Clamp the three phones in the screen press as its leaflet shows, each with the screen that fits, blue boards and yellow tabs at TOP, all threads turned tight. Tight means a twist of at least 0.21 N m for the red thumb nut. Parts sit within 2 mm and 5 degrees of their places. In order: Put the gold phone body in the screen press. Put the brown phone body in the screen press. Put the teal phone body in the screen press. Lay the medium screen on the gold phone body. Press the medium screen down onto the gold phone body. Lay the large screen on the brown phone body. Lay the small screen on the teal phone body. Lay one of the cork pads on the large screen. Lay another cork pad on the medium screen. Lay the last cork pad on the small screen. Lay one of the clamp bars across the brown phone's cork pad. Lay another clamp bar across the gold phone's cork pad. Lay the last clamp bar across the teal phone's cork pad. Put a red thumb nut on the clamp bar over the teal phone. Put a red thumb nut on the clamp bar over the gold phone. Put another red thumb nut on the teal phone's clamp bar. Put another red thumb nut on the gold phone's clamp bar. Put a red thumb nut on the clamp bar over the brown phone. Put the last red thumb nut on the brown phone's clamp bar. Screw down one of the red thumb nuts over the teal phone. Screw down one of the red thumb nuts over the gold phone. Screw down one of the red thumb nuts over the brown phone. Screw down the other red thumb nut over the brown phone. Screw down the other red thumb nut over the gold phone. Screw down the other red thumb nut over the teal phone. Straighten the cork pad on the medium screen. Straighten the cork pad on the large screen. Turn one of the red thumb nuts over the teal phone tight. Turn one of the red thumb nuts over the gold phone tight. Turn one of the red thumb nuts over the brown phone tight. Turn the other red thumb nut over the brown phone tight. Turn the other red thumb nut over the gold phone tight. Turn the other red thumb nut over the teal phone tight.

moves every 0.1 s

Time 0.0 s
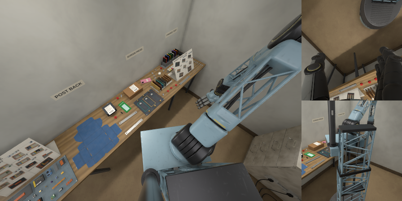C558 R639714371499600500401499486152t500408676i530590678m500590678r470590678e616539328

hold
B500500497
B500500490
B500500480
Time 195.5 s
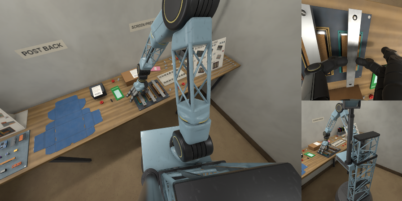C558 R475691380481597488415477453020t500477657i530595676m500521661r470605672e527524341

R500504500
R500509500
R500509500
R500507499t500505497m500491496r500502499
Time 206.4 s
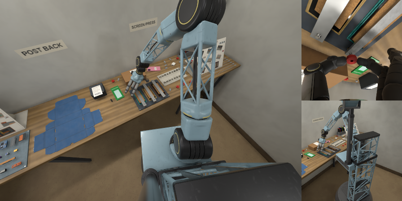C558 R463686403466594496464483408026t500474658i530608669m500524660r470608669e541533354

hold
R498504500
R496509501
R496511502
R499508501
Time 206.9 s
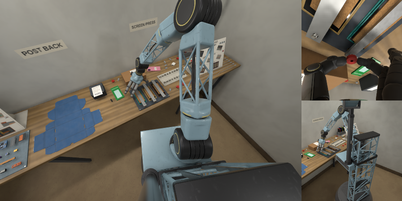C558 R462689403466594496464483408026t500474658i530609668m500524660r470609668e539535356

R500504500500508501500
R500501499500517501500
R500501499500525500500
R500501499500530500500t500502499m500497499
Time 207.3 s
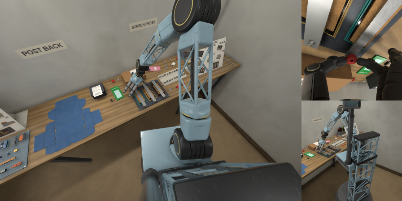C558 R461690403465594503445482419025t500475658i530609668m500523660r470609668e536533353

R499500499500532500500i500499501m500496499r500499501
R499500499501531500500t500503499i500497502r500497502
R499500499501527500500i500495503m500496499r500494504
R499500499500523500500i500494504r500494504
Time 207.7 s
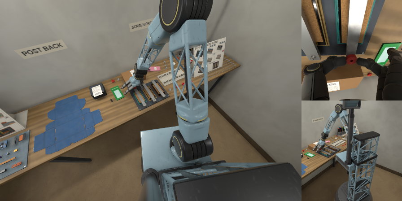C558 R462690404469593518415482451025t500474658i530607670m500523659r470607670e524527345

R499500499500521499500i500495503r500494503e469494481
R499500498500521499500i500496502r500496502
R498500498500521499500t500503499
R498500499500515500500t500501500i500501500m500499500r500501500
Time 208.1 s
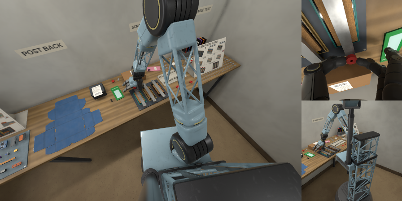C558 R462690404477594526404482480025t500474658i530601673m500522659r470601673e511526336

Rt500500499i500503499m500501500r500502499
Rt500500499i500502499r500502499
Rm500502500
Rt500499500
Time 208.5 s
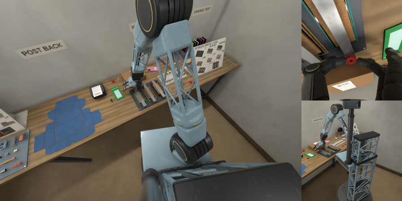C558 R462690404478594527403482485028t500472658i530603672m500524660r470603672e509525335

Rt500498500m500503500
Rt500496501i500505497m500505500r500505497
Rt500495500i500513492r500513492
Ri500515489r500515490
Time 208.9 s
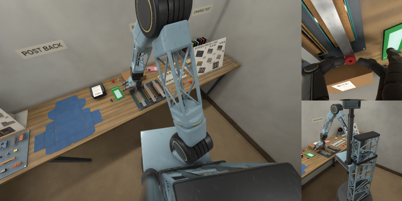C558 R461690403478594527403482485036t500469658i530609669m500528660r470608669e509525335

Rt500498500i500513490r500514490
R501500501t500501500i500509493r500509492
Rt500501500i500506495r500506495
R501500500i500503497
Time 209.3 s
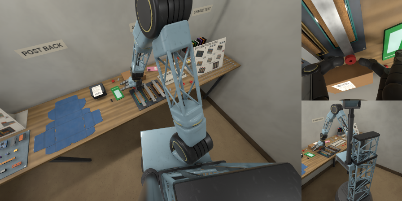C558 R462690404478594527403482485038t500468658i530623658m500529660r470621660e509525335

Rr500505496
Rr500502498
Ri500501499
Rr500502498
hold
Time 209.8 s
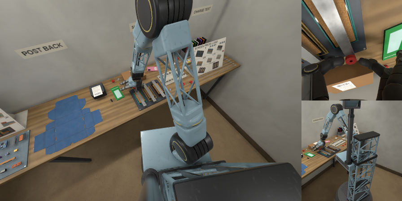C558 R462690404478594527403482485038t500468658i530624657m500529660r470622659e509525335

R499499500
R499490500
R500479499e505488485
R501474499e507486482
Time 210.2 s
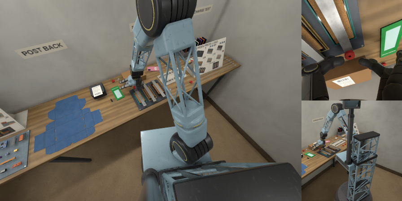C558 R462685403478594527403482485038t500468658i530624657m500529660r470623659e510523332

R501476500e506488483
R500484501e503492489
Re501497495
R500499500
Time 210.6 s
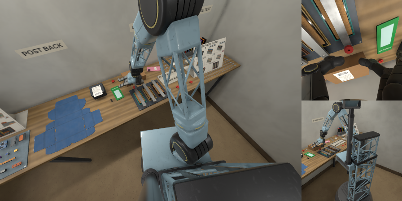C558 R462679404478594527403482485038t500468658i530624657m500529660r470623659e511519327

hold
hold
Rt500496505i500497503m500505505r500499500
Rt500481516i500488510m500522516r500490508
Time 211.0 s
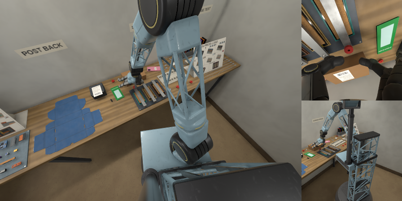C558 R462679403478594527403482485043t500466660i530623658m500532663r470620661e511519327

Rt500458520i500477516m500544519r500478514
Rt500447513i500474517m500547513r500480513
Rt500462505i500477512m500538503r500487507
Rr500496501
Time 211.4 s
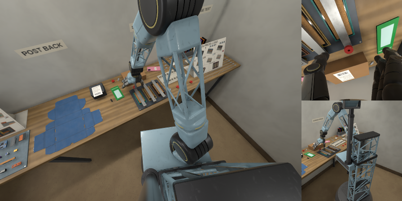C558 R462679403478594527403482485148t500414678i530594677m500586679r470593679e511519327

Rt500490497m500508498r500502498
Rr500504497
Rt500497498i500498500m500500499r500499498
R497494501500498499500t500499500i500498501
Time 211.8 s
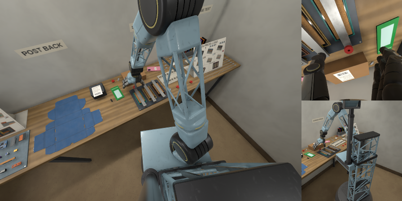C558 R462679403478594527403482484152t500409676i530590678m500589678r470589680e511519327

R494486503500495498500t500504501i500497501m500498501r500497499
R490485505500494498500t500502500i500497500m500498500r500500498
R488491505499493498500t500504499i500495500m500495500r500497499
R486495506499493498500t500503499r500497499
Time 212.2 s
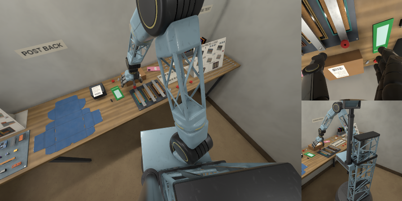C558 R457674406479595524404485475149t500413676i530585678m500585678r470586679e511519325

R486497507500493499500t500503500i500496500m500496500r500496500
R486498507500493499500t500503500i500496500m500496500r500496500
R486499507500493498500t500503500i500496500m500495500r500496500
R486499506500493498500t500503500i500496500m500496500r500496500
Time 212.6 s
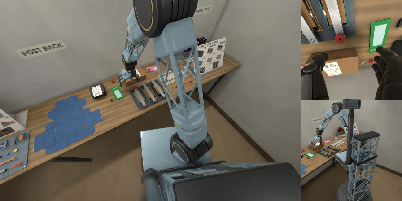C558 R451673408479595522407488465139t500417676i530580679m500579678r470580679e509521327

R486499506500493498500t500504500i500496500m500496500r500496500
R486500508499493498500t500506500i500496500m500496500r500496500
R485500507499493498500t500504500i500496500m500496500r500496500
R485500507500493499500t500505499i500497499m500496499r500496499
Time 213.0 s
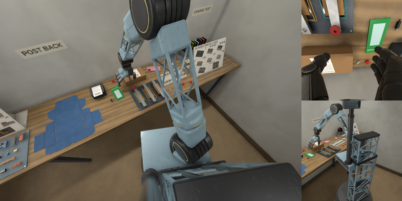C558 R444673411480596519411490455129t500422677i530574679m500574678r470575679e506524331

R486500506500493499500t500503499i500497499m500496499r500496499
R487500507500493498500t500505500i500496500m500496500r500496500
R486499507500493498500t500507500i500495500m500494500r500495500
R485499506500493498500t500509500i500494500m500494500r500494500
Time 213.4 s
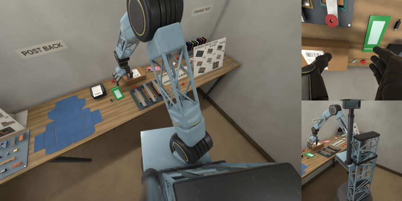C558 R439673414480597517416492447120t500427676i530570678m500570678r470571678e503527334

R485500507500493499500t500509500i500495500m500495500
R485500507500493499500t500508500i500495500m500494500r500495500
R486500507500493498500t500506500i500495500m500494500r500494500
R486499506499493498500t500506500i500495500m500494500r500494500
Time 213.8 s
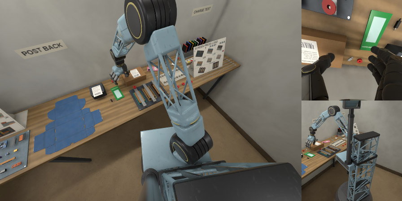C558 R432673417482597514423494437102t500436676i530563678m500561678r470563678e501531337

R486500506499493498500t500505500i500495500m500494500r500494500
R486500507500493498500t500506500i500495500m500494500r500494500
R485500507500493499500t500501500i500495500m500495500r500494500
R486500507500493499500t500503500i500495500m500495500r500495500
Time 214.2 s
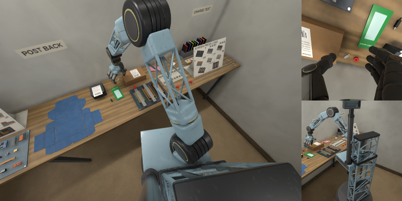C558 R425673420483598511430496429091t500440676i530558678m500555678r470556678e498535341

R487500508500493498500i500495500m500495500r500495500
R485499506500493498500t500505499i500495500m500495500r500495500
R484500506500493498500t500508499i500495500m500495500r500495500
R486500507500493498500t500510500i500495500m500495500r500495500
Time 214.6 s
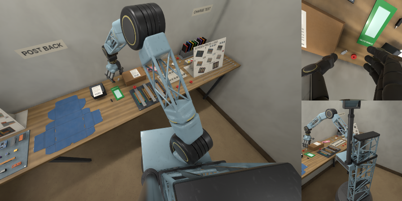C558 R419673423485598509438498422080t500446675i530552678m500549678r470550678e494540345

R486500507500493499500t500505500i500495500m500495500r500495500
R485499507500493499500t500505500i500495500m500495500r500495500
R486500506500493498500t500505500i500495500m500495500r500495500
R485501506500493498500i500495500m500495500r500495500
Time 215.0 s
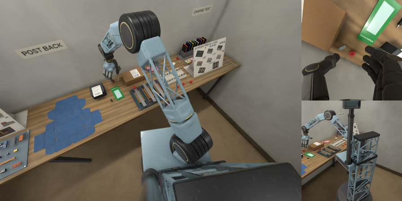C558 R413673426487599507447499415068t500452676i530546678m500544678r470545678e491545348

R485501506500493498500t500505500i500494500m500495500r500495500
R486502507500493498500t500505500m500495500r500495500
R486504507500493499500t500505500i500495500m500495500r500495500
R486509506500493499500t500505500i500495500m500495500r500495500
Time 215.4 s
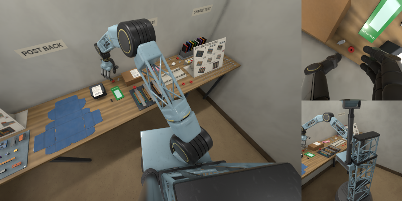C558 R406675429489599505456500410057t500458676i530540678m500538678r470539678e487552351

R487514506500493498500t500505500i500495500m500495500r500495500
R489520505500494498500t500505500i500495500m500495500r500495500
R493526503500496499500t500505500i500495500r500495500
R497520502500498500500t500505500i500495500
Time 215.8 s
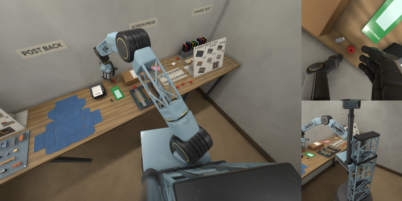C558 R402684431491600504463500407047t500463676i530535678m500533678r470533678e483561355

Rt500502500i500499500r500499500
Ri500499500
Rt500501500
Rt500504499i500498500m500499500r500498500
Rt500501500i500501500m500501500r500501500
Rt500503500i500499500m500499500r500499500
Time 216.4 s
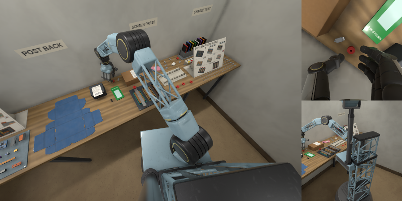C558 R402685431490599504464500407043t500466675i530533678m500532678r470532678e482562356

Rt500500501
hold
Rt500499500
R500501500
R500508501
R500516502
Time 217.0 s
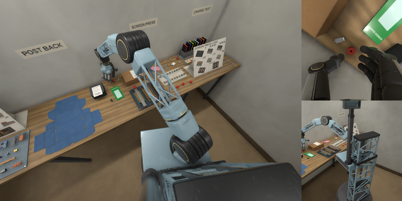C558 R402687431490599504464500407042t500466676i530532678m500532678r470532678e482563356

R500520502
R500519501
R500517500
R500514500
